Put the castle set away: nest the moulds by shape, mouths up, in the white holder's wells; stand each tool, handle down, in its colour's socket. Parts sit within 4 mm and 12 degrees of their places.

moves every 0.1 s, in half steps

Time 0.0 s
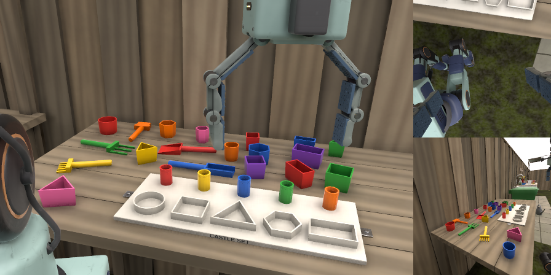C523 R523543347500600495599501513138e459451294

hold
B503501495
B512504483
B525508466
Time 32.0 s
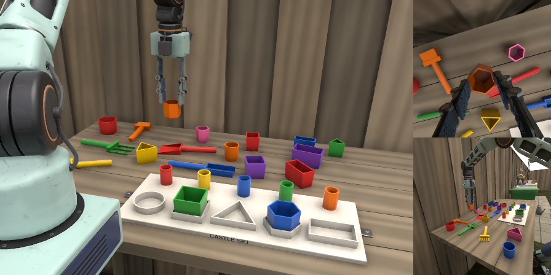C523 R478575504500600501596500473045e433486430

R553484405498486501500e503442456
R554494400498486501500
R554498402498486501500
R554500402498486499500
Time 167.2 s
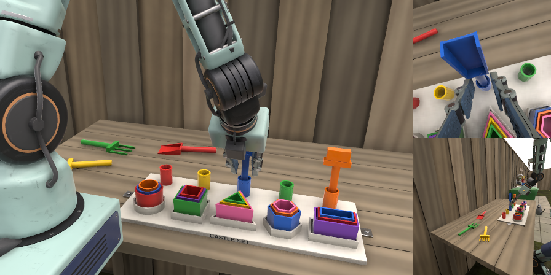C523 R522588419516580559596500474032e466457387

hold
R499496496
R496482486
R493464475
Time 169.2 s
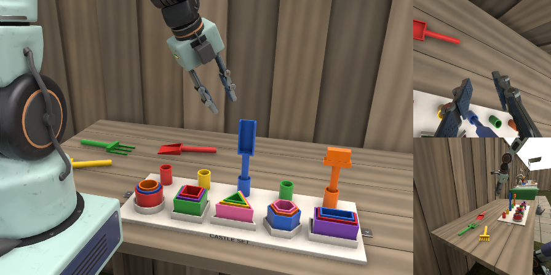C523 R509563456540586531579450537040e445449371

R471548562453458463500e482526609
R471548562451458464500e473536613
R469548562447458467500e471544612
R468550558446460471500
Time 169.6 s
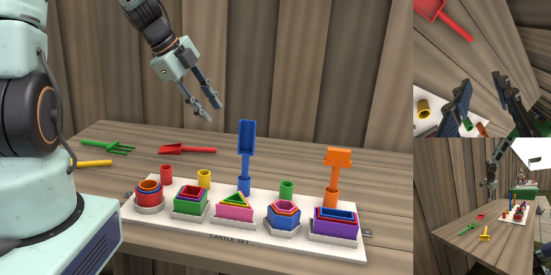C523 R503572468553583515552454572040e441456395

R462552558445458474500
R459554555443460474500
R458556551444464478500
R457560547450470483500
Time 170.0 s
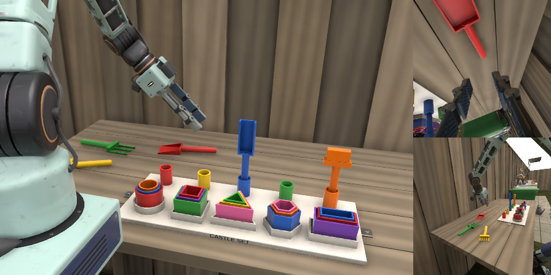C523 R493586481567574497518488598040e435472417

R464558537464478489500
R475550523482488495500
R488530509
R495514504
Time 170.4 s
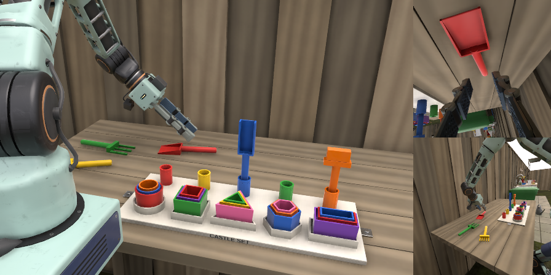C523 R489595485571570492510500599040e431484428

hold
hold
hold
R501514502500498500500
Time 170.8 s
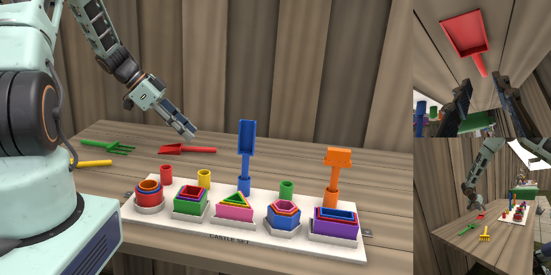C523 R489595486571571493510500599040e431484428

R501530502500496500500
R500538500
R500534500
R500528500
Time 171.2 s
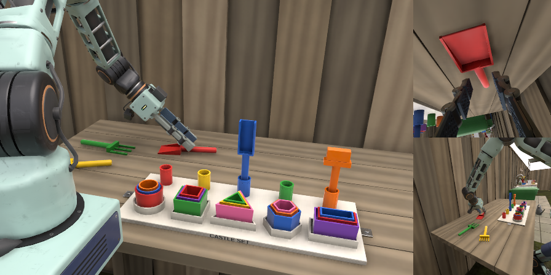C523 R489603486571570494509500600040e431488431

R501518502
R500508500
hold
hold
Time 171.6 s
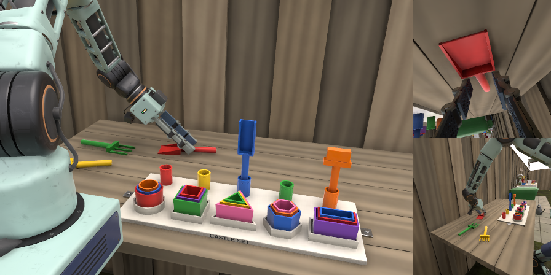C523 R489604486571570494509500600040e430489432

R500500500500498500460
hold
hold
hold
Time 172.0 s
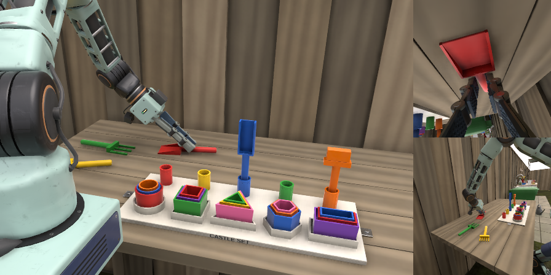C523 R489604486571570495508500600015e430489431

hold
hold
hold
hold
R500480500
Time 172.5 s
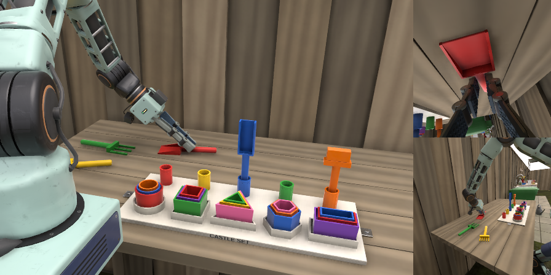C523 R489604486571570494508500600014e430489431

R500462500502502501500
R501456498516510506500
R505462495532518510500
R506466492545524514500
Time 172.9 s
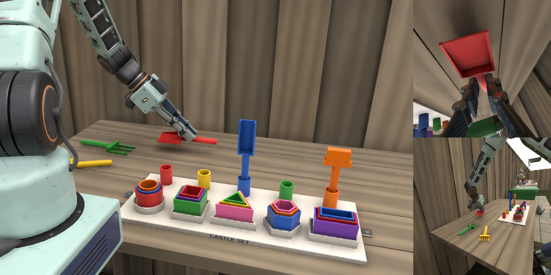C523 R489595485567575500517484597014e432481426

R508468490555530518500
R509468487558534521500
R511470487556534524500
R513472486552536525500
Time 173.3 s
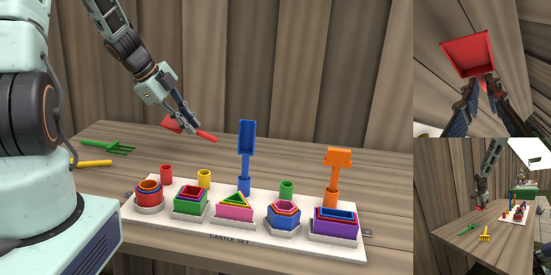C523 R491589483557580516541455579014e433469414

R512472484552536529500
R512472484552536531500
R512472484551538534500
R510472485547536537500
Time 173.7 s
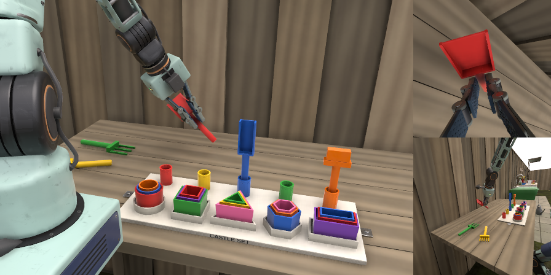C523 R494582479543582537574444538014e434461402

R512472484545536537500
R514474484544536540500
R513474486543536542500
R513474486541534543500e560480446
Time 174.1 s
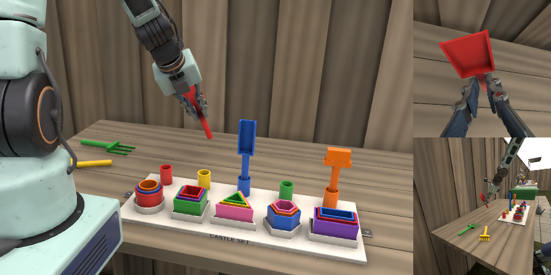C523 R497576476531579553593464499014e442455392

R512476484539532543500e557484449
R510478485534526540500e548490456
R511480487527520536500e535494468
R511490489518514526500e520498484
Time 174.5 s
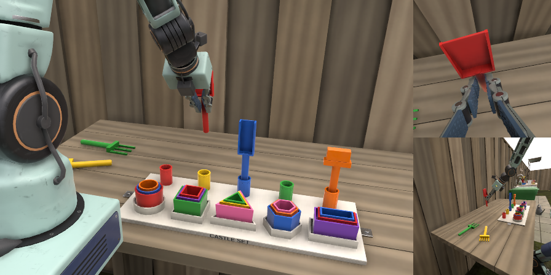C523 R499571473520572566597495477014e452452382

R509502487511510516500e514500496
hold
R503502497
hold
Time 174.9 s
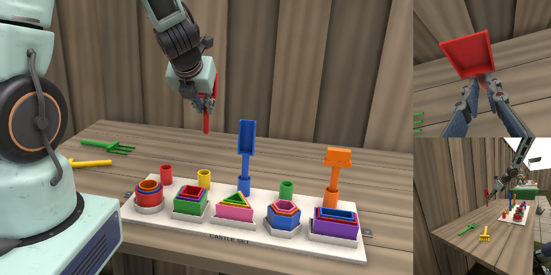C523 R500572471519571568596500474014e453453382

R502500499500500500500
hold
hold
B499500500
B493502500
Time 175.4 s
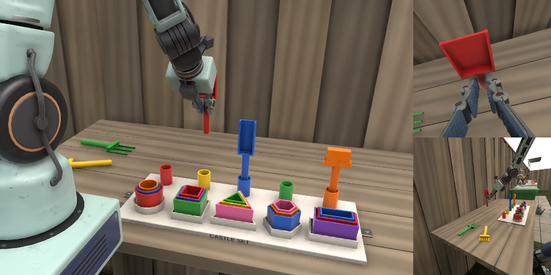C523 R500572471519571568596500474014e454453382

B481505500
B467508500
B455511500
B446514500
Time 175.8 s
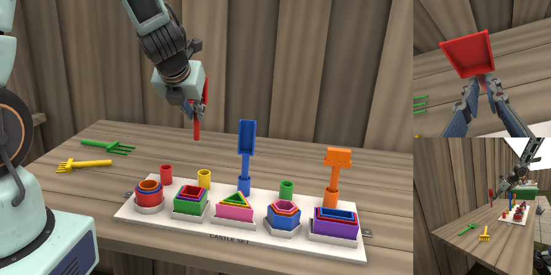C523 R493572457519571568596500474014e447453370

B443515500
B444514500
B449512500
B457510500
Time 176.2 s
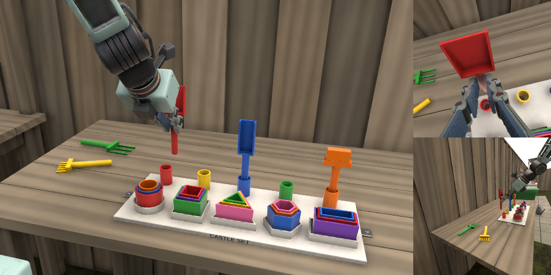C523 R480572436519570568596500474014e435453349

B470508500
R501502502 B484504500
hold
hold
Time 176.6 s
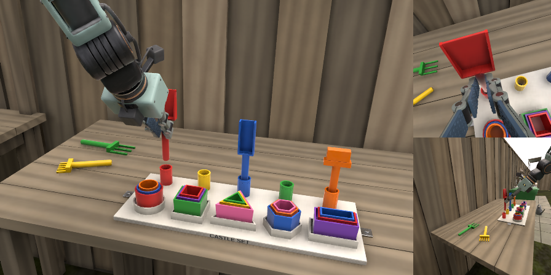C523 R477572430519571568596500474014e430453341

hold
hold
hold
hold
R497516505
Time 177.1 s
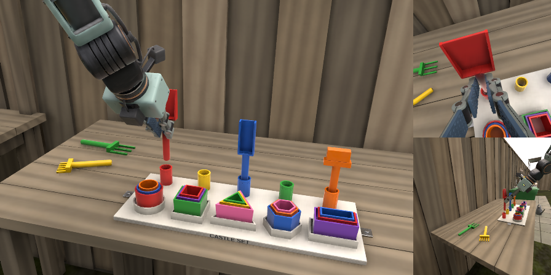C523 R478572431519571568596500474014e431453341

R494534510
R496542507
R499542502
R500542500
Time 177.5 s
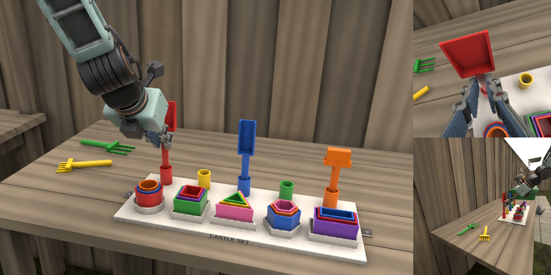C523 R477580432519571568596500474014e433456349

R500540500
R499532498
R499522498
R500510500
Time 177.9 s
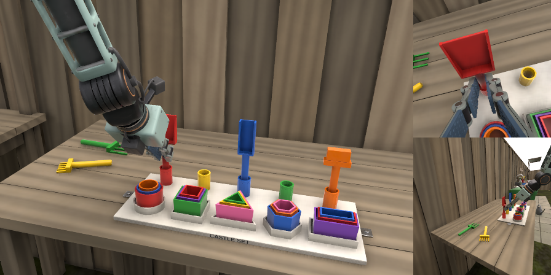C523 R477587432519570568596500474014e435459356

R500504500500500500517
hold
hold
hold
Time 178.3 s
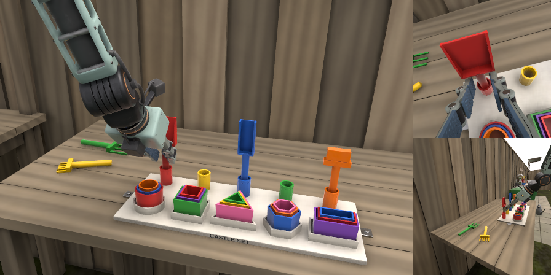C523 R477588432519570568596500474032e435460356

hold
hold
hold
hold
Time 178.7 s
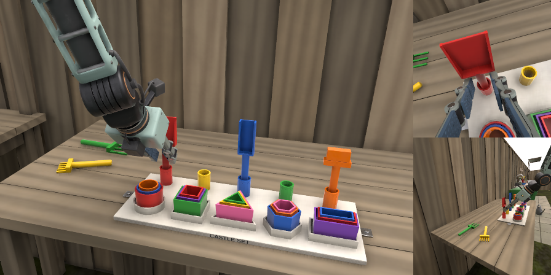C523 R477588432519570568596500474032e435460356

R501500502
hold
hold
hold
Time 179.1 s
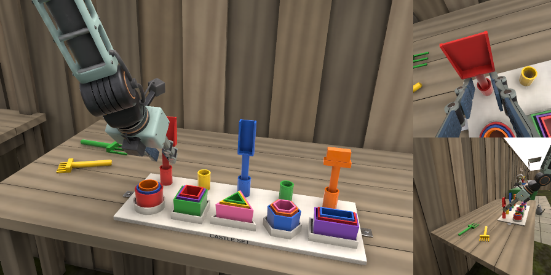C523 R477588432519570568596500474032e435460356

hold
hold
R496486486
R490468472498500499500
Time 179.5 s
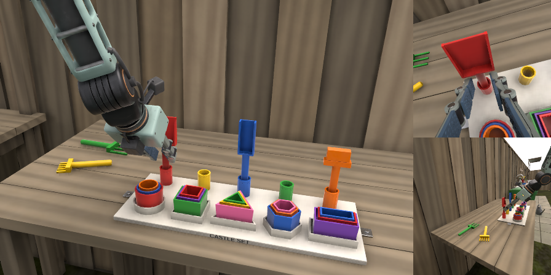C523 R476586430519571568596500473031e434459355

R489444468497498497500
R489430476495492491508
R487418489485482475500
R482418503474472459500
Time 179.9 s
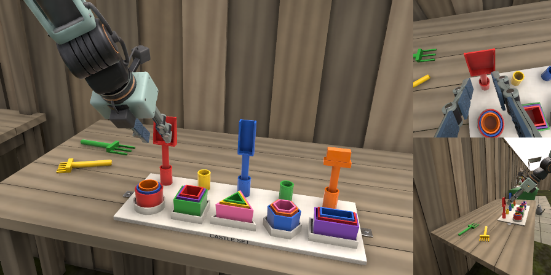C523 R473570426522573564597485483039e427451338

R474430518471470454500
R467448524472470458500
R454470529470468460500
R443490534466466458500e497502518
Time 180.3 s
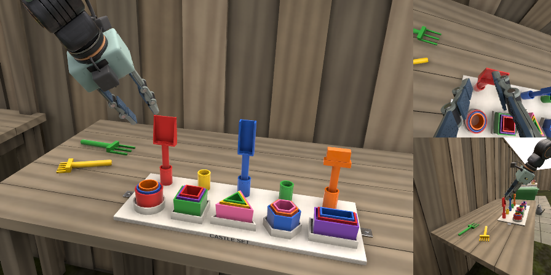C523 R465560431533578554588454513039e421449329

R436510540463462454500
R438526540461462455500
R436538538457460458500
R438542538456460460500
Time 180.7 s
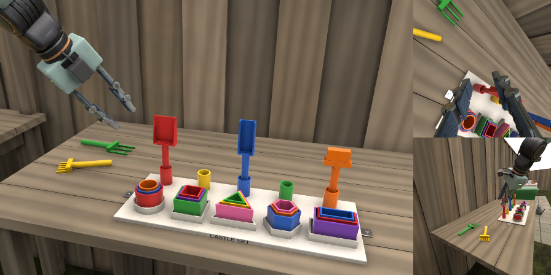C523 R451566440545579541560439552039e421452343

R438544538454460461500
R439544535452460461500
R439544535451462464500
R439544535449462466500
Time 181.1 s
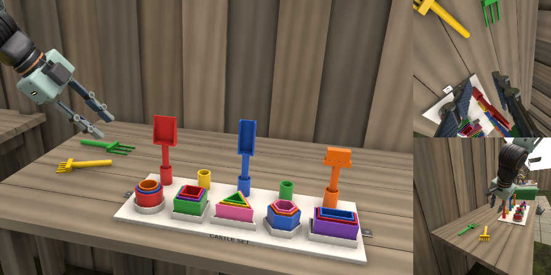C523 R437576448558577527523453585039e418462364

R439546535448462471500
R441546535446462471500
R441548535449466474500
R439552535455470479500
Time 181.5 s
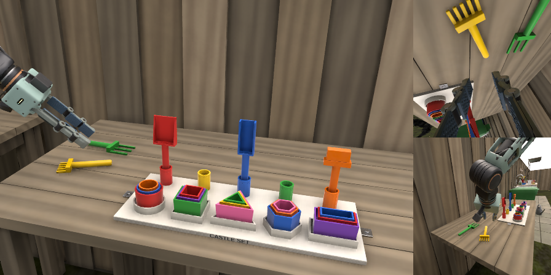C523 R424587456568573514492489599039e411478383

R452550530467478486500
R470542519484488494500
R486528510
R495512504
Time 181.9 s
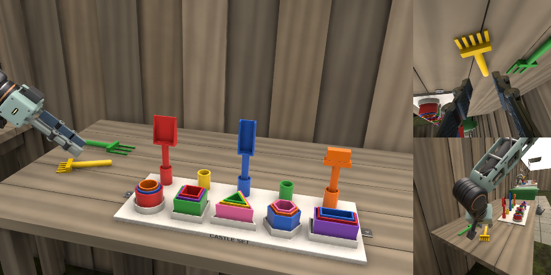C523 R418594459570571510485501599039e405491392

hold
hold
hold
R495496505499488502500
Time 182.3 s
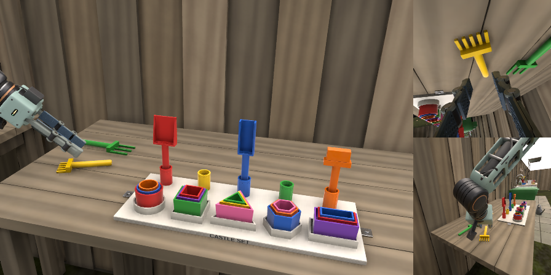C523 R418595459570571511483500599039e405491392

R491494511498474507500
R489490513496458509500
R488488516496442509500e539442462
R488488516500432506500e541440453
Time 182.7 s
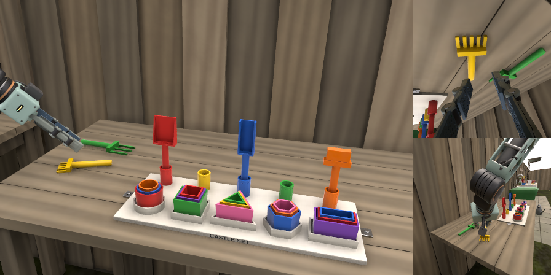C523 R415592462557575533450501586039e410482386

R487492514502428501500
R487498514505432496500
R489502513507444494500
R490512509505462495500
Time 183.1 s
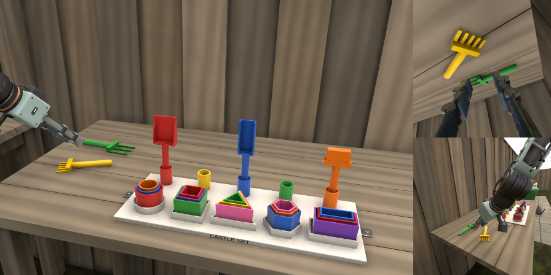C523 R413592465538572558416500555039e414473378

R491518507503478497500
R495514505502490499500
hold
hold
hold
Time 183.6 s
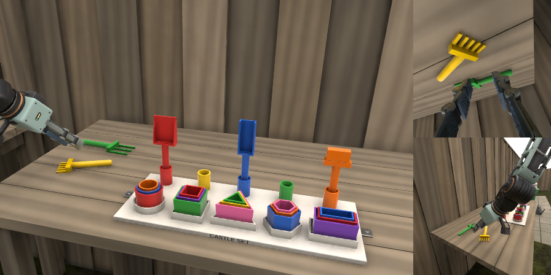C523 R412595466534571561413500549039e415473378

R505496496499510502500
R509492493497522503500
R511490493495538504500
R511492493495552504500
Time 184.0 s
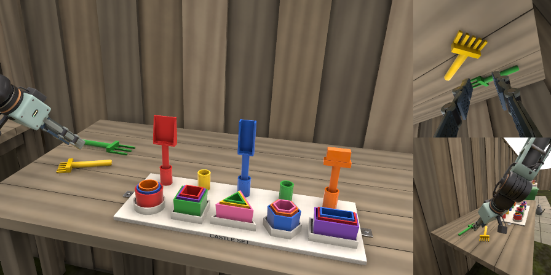C523 R414593465542573554422499562039e413474379

R511492493497560503500
R511492493498564499500
R511496493501560496500
R508506492502552493500e476552540
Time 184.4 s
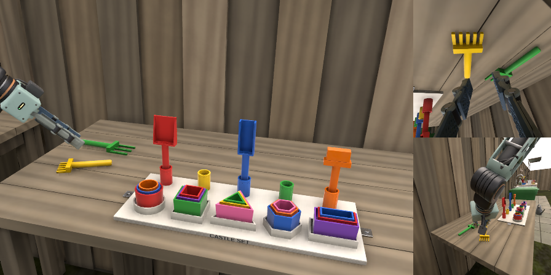C523 R416592463561574529457500590039e408482386

R507512494504536493500e482546532
R503518497503520495500
R504512499503508495500
R502504499501502498500
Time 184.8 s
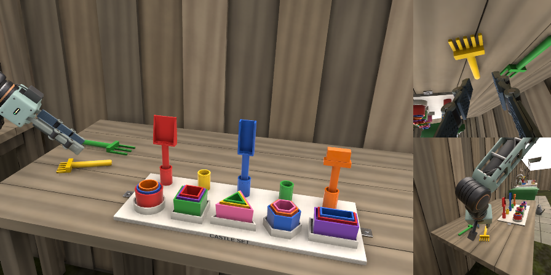C523 R417594462568571518474500597039e405490391

hold
hold
R505508495500504500500
R508514490500510500500
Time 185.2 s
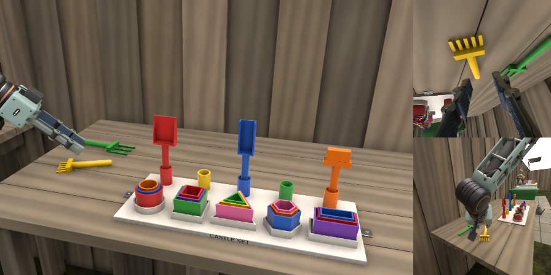C523 R418595462569570517476500597039e405490391

R508522492501512502500
R506526492501510502500
R505530496500506500500
R502530499
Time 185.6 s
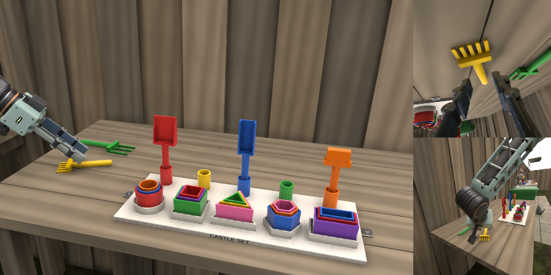C523 R419600460570571512483500599039e405494394

R498524501
R498516501
R500508500
hold
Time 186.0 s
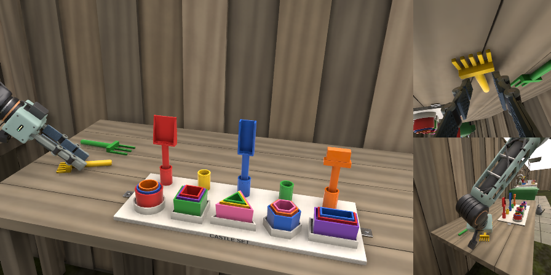C523 R419604460570571512483500599039e404497395

hold
R500500500500500500460
hold
hold
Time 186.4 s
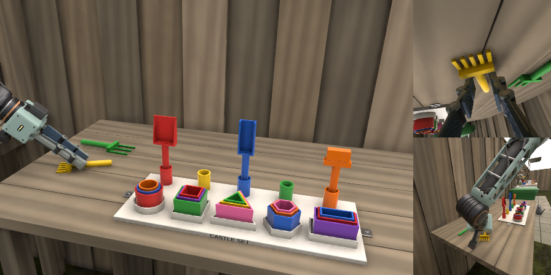C523 R419604460570571512483500599028e404497395

hold
hold
hold
hold
hold
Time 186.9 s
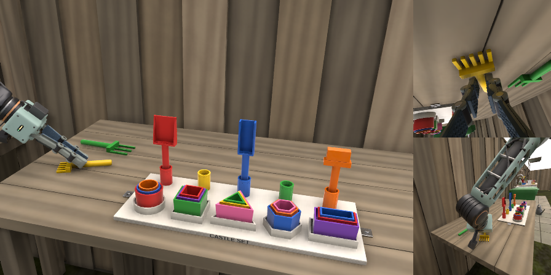C523 R419604460570571512483500599014e404497395

R500478500
R500452500
R501424498505504503500
R503408497512508505500
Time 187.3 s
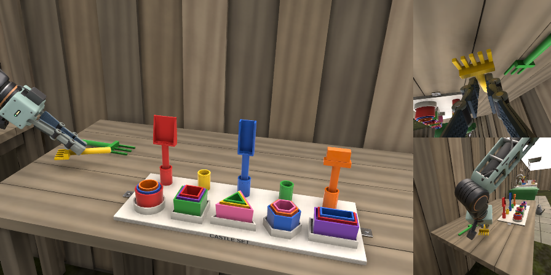C523 R419592460569571513484497599014e405490391

R507402496519514509500
R509410495524518512500
R513418494528520513500
R513426494528520513500e526444449
